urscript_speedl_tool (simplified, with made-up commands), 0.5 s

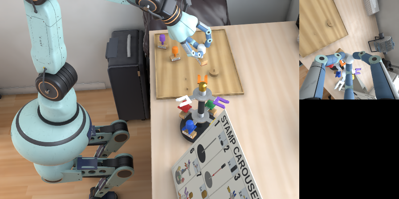R 117 624 773, 56 82 10, 53 -27 -80, 23, tips 0 -20 146, 16 10 146, -17 9 146. Base. Camera 1644, -5 74 67, 100 7 0

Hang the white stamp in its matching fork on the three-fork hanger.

speedl(in_tool([-0.157, 0.101, -0.125, 0.01, -0.01, -0.02]), a=5)
rq_move(240)
set_thumb([0.000, 0.000, 0.000])
set_index([0.000, 0.000, 0.000])
set_middle([0.000, 0.000, 0.000])
set_base([0.000, 0.000, 0.000])
